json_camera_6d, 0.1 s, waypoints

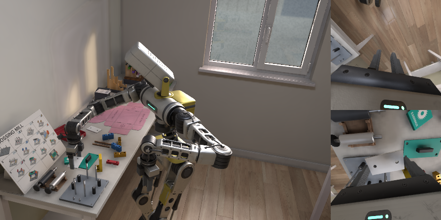R -481 275 1563, -7 89 44, 9 -44 89, 95. L -77 323 1239, -6 89 45, 51 41 -75, 28. Base. Camera 1072, 6 -90 -44
{"right": {"position": [-0.481, 0.275, 1.563], "rotation": [-0.994, -0.099, 0.050, 0.089, -0.438, 0.895], "gripper": 0.095}, "left": {"position": [-0.077, 0.323, 1.239], "rotation": [0.856, -0.184, 0.483, 0.513, 0.410, -0.754], "gripper": 0.028}, "base": [0.000, 0.000, 0.000]}

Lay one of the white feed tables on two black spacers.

{"right": {"position": [-0.465, 0.322, 1.520], "rotation": [-0.978, -0.152, 0.146, 0.197, -0.419, 0.886], "gripper": 0.084}, "left": {"position": [-0.078, 0.323, 1.239], "rotation": [0.852, -0.191, 0.487, 0.520, 0.408, -0.751], "gripper": 0.028}, "base": [0.000, 0.000, 0.000]}
